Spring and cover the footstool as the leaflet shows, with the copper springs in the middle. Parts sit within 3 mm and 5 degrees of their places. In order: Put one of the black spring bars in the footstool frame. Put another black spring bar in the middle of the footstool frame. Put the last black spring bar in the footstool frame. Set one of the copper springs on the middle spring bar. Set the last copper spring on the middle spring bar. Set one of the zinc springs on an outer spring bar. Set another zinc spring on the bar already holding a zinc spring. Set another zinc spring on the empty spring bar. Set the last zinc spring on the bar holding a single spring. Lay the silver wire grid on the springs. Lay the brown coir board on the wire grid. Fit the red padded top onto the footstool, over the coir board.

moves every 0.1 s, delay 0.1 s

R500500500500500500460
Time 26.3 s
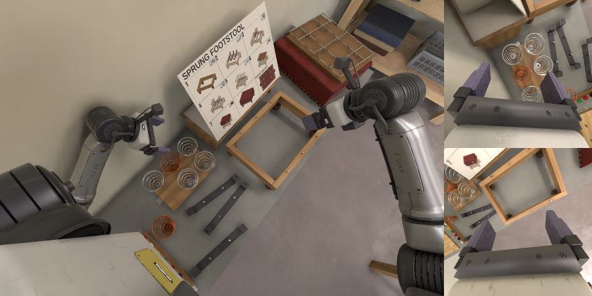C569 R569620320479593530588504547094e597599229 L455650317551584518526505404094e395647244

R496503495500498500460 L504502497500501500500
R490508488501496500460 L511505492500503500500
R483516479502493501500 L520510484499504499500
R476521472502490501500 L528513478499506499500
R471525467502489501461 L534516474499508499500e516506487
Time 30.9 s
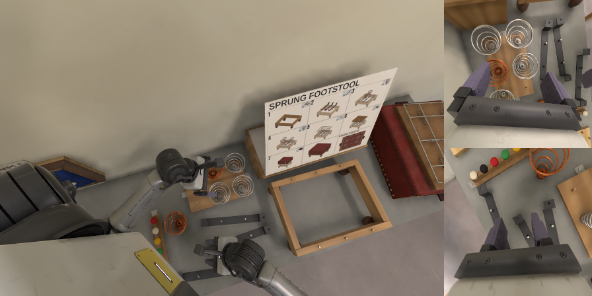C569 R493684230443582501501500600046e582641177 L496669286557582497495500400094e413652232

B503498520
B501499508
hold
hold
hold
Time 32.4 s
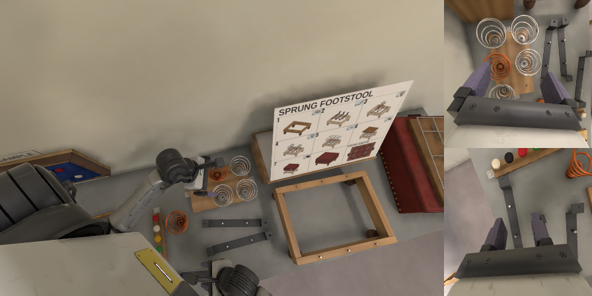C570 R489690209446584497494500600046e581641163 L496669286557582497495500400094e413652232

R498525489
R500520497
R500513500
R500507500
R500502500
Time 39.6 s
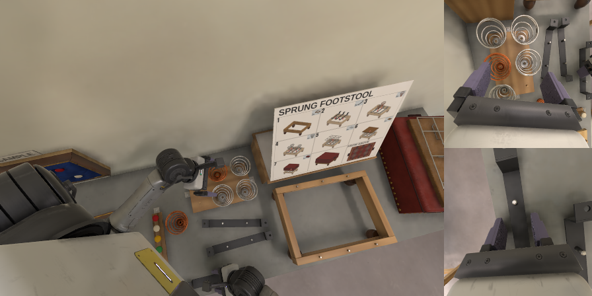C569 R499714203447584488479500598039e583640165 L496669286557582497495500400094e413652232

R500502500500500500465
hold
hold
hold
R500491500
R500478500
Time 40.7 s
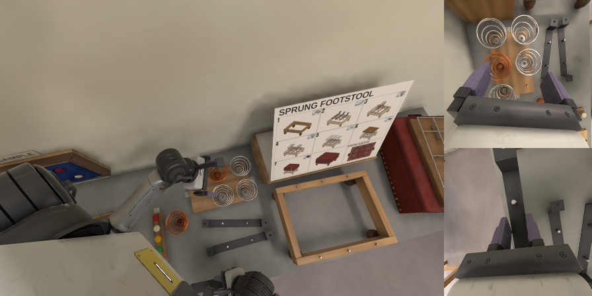C569 R504689205447584492484500599030e592632161 L496669286557582497495500400094e413652232

R538467520500514500500
R545477524500516500500
R548486525500517500500
R549491525500518500500
R550493525500518500500
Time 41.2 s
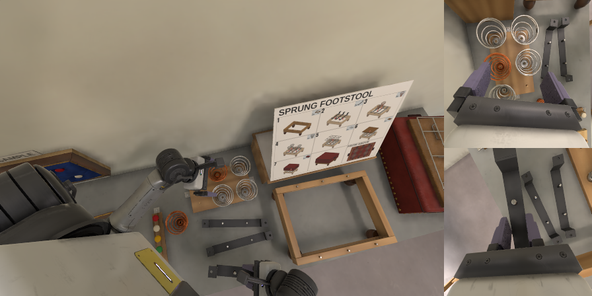C569 R528677218447584508514500599030e603616154 L496670286557582497495500400094e413652232

R551494526500518500500
R551494526500518500500
R551493526500518500500
R551493526500518500500e508484498
R551493526501518499500e508485500
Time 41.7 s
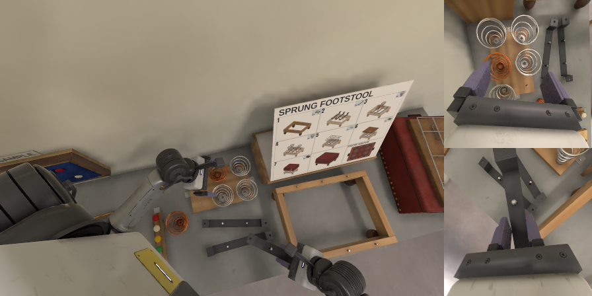C570 R555674232452584525547501588030e608606151 L496669286557582497495500400094e413652232

R551493525500518499500
R551493525500518500500
R552494525500518500500
R552493525500518499500
R551493526500518499500
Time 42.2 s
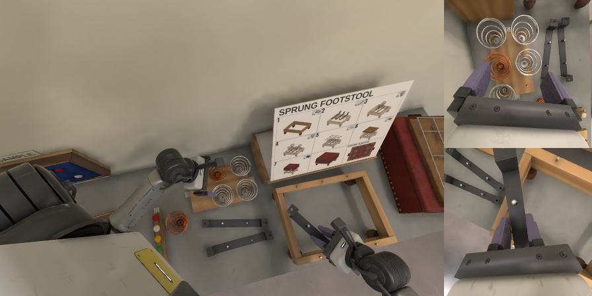C569 R583670246463584539574500568030e611602152 L496669286557582497495500400094e413652232

R551493526500518500500
R552493525500518500500
R553493524500518499500
R552494524501518499500e504499518
R551497525500518500500e503501520
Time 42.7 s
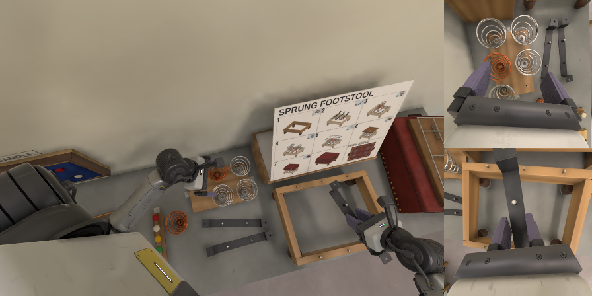C569 R611667260479584550592500539030e612602160 L496669286557582497495500400094e413652232

R549503524500517500500e502505524
R535518516500513499500
R519530509500507499500
R506533503
R501526501
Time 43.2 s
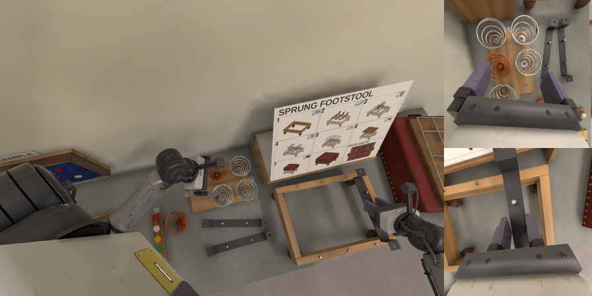C569 R627677268489584553598500521030e611608170 L496669286557582497495500400094e413652232

R500519499
R500513499
hold
R499502500
R500500500500501500500
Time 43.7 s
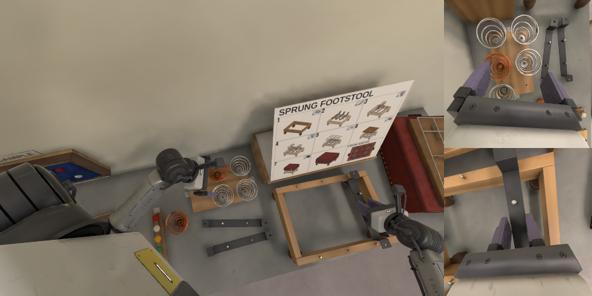C569 R627683267489584553598500521030e610611172 L496669286557582497495500400094e413652232

hold
R500499500500500500500
hold
R500501499
R501509499
R501518499
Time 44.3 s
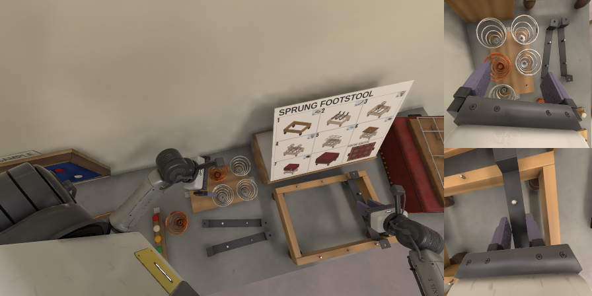C570 R627685267489584553598500520030e609612172 L496669286557582497495500400094e413652232

R500520499
R500518500
R500515500
R500511500
R500506500
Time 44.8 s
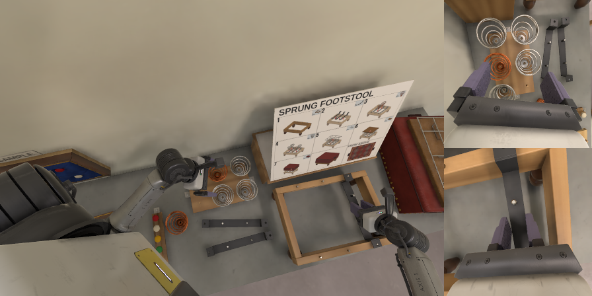C569 R627694267489584553598500520030e606616175 L496669286557582497495500400094e413652232

hold
hold
R500500499500500500516
hold
hold
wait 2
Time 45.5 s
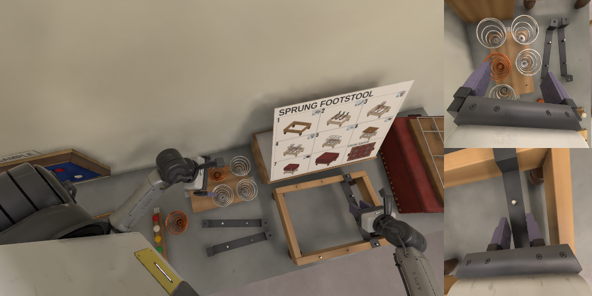C569 R627694267489584553598500520040e606617175 L496669286557582497495500400094e413652232

hold
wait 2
R500490500
R500478500
R500465500
R495457499500498500500
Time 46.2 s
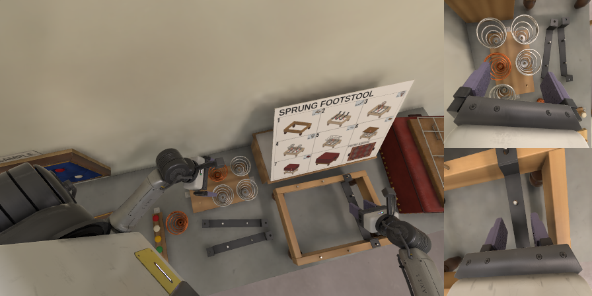C569 R627688267489584553598500520046e609612172 L496669286557582497495500400094e413652232

R482460495500492500500
R469469491500487500500
R460485489500484500500
R456497489500482501500
R455503488500481501500
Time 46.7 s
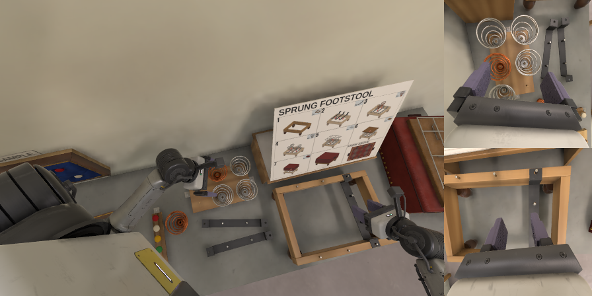C569 R613672263479584550592499539046e611606163 L496669286557582497495500400094e413652232

R456505487500481500500
R457505487500482500500e499500496
R456505487500482501500
R456504487500482501500
R456505487500481501500
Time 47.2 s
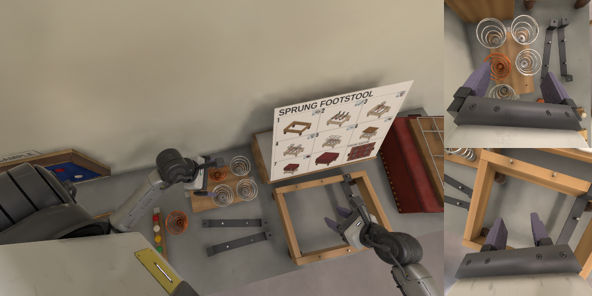C569 R589675256463584540573500568046e610607161 L496669286557582497495500400094e413652232

R456505487500481500500
R457505487500482500500
R457504486500482501500
R457504487500482501500
R457505487500482500500
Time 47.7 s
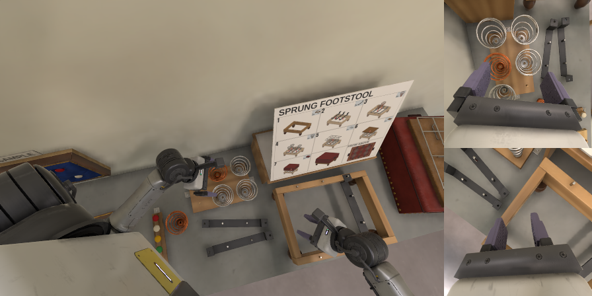C569 R566677248451584525546500589046e608611163 L496669286557582497495500400094e413652232

R457505487500482500500
R457505486500482500500
R458504486500482500500e496510516
R458504486500482501500
R458504487500481501500
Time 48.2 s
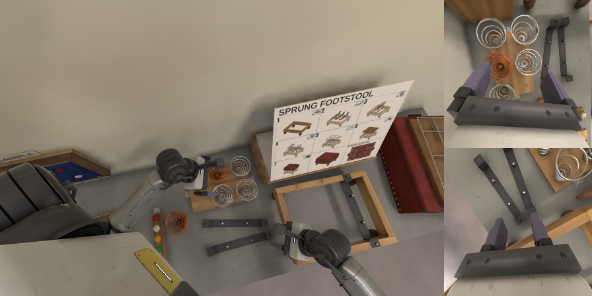C569 R542680241446584508513499599046e606617171 L496669286557582497495500400094e413652232

R457506486499481500500
R459510487500482500500
R463519488500484500500
R469529490500487500500
R481532494500492500500
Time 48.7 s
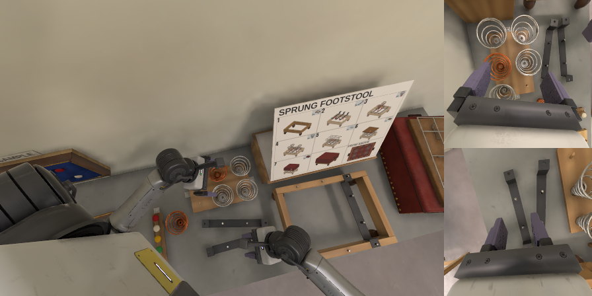C569 R521687234446584489480500598046e598627181 L496669286557582497495500400094e413652232

R492530497500496500500
R498522499
R500514500
R500507500
hold
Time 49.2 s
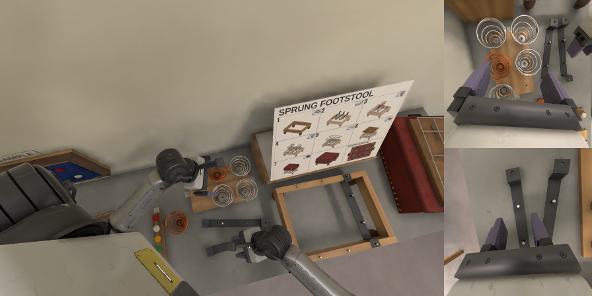C569 R517699232447584486475500597046e593632183 L496669286557582497495500400094e413652232

hold
hold
R500511500
R500522500
R499528499
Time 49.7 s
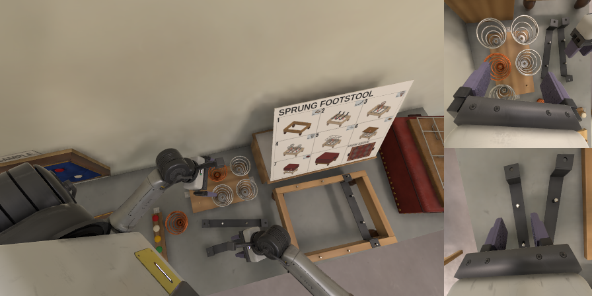C569 R517704232447584486475500597046e592633183 L496669286557582497495500400094e413652232

R500528500
R500523500
R500515500
R500507500
hold
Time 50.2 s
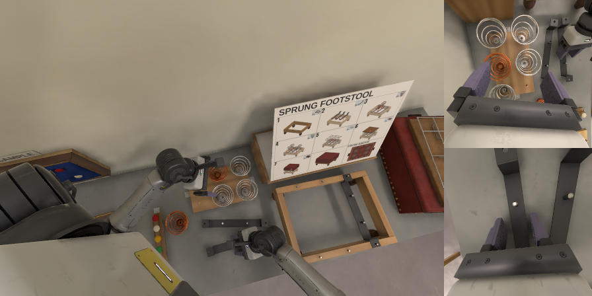C569 R517714232447584486475500597046e588637184 L496669286557582497495500400094e413652232

hold
R500500500500500500460
R500500500500500500460
R500500500500500500460
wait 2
R500500500500500500462
R500500500
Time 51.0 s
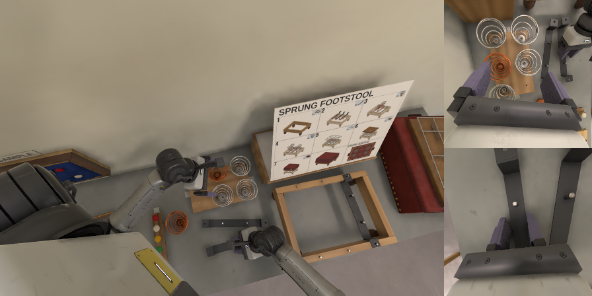C569 R517714232447584486475500597030e588637184 L496669286557582497495500400094e413652232

hold
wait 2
R500489500
R500477500
R501463501
R502453501500501500500
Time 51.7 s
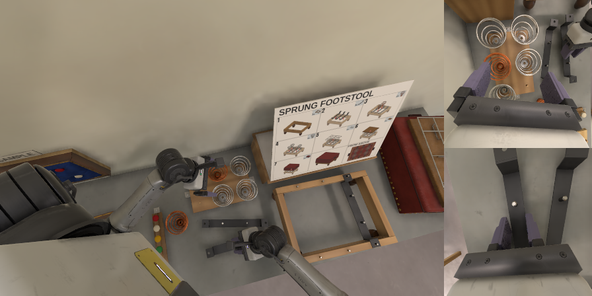C569 R517705232447584486475500597030e591634183 L496669286557582497495500400094e413652232

R504448502500503500500
R509448503500505500500
R518452506500509501500
R526458509500514501500e520475486
R531468511499517501500
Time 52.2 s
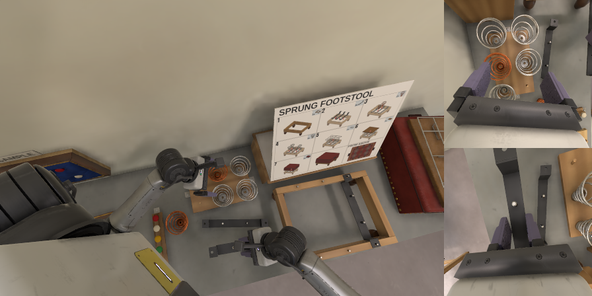C569 R524679235445584495490500599030e602622177 L496669286557582497495500400094e413652232

R532478512499518500500
R533486513500519500500
R533491513500519500500
R535494513500519500500
R535496512500519500500
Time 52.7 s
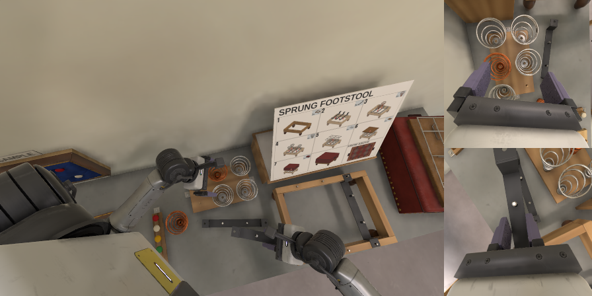C569 R542671242447583513525500597030e607614167 L496669286557582497495500400094e413652232

R534496512500518500500
R534496512500518500500
R534496513501519499500
R534496512500519499500
R535496512500519500500
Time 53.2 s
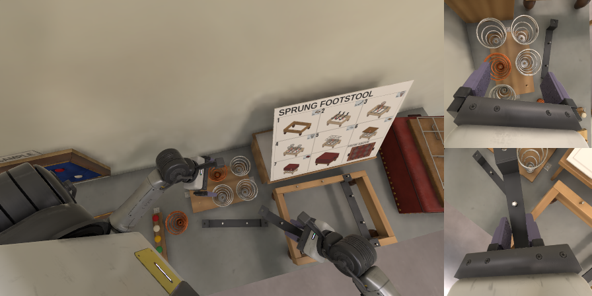C569 R561669249455584531557500582030e609609160 L496669286557582497495500400094e413652232

R535496512500518500500
R535496511500518500500
R535495512500518500500e503493497
R535496512500519499500e503493498
R535495512500519499500
